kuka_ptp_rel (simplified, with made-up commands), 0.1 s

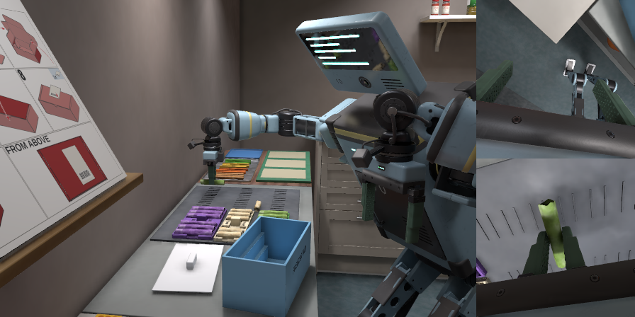R joints 90 89 -59 87 89 -90 27, 415 -628 73, 0 -1 -100, -49 -87 1, 19. L joints 138 73 -81 119 108 -109 50, 401 358 230, 0 0 -100, 0 -100 0, 110. Torso joints 355. Base. Camera 940 996 519, -35 -91 -21, -93 36 0

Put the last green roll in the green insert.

R: PTP_REL {A1 -0.48, A2 0.03, A3 0.42, A4 5.15, A5 0.02, A6 0.00, A7 5.12}
R: GRIP(19.3)
